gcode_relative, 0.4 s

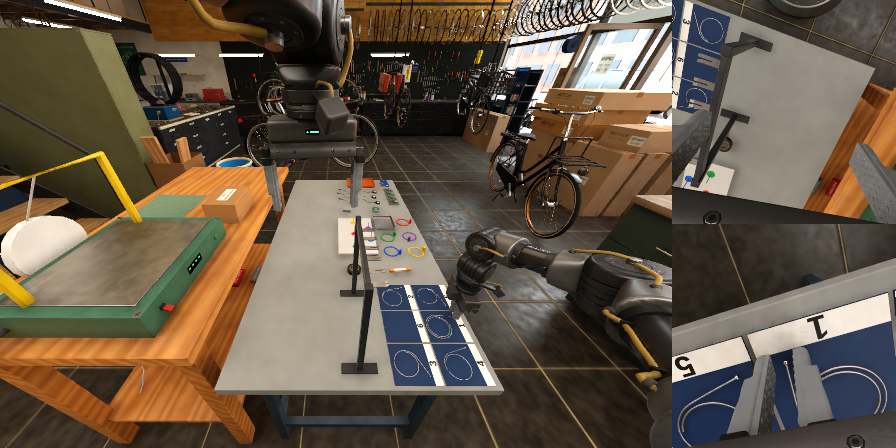R 549 -448 825, -1 0 -100, -98 18 1, 16. L 457 -13 1312, 0 0 -100, 0 100 0, 110. Base. Camera 139 -10 1476, 83 -9 -55, -11 -99 0

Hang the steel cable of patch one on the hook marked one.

T1 G91 G1 X0.1 Y0.2 Z-10.0
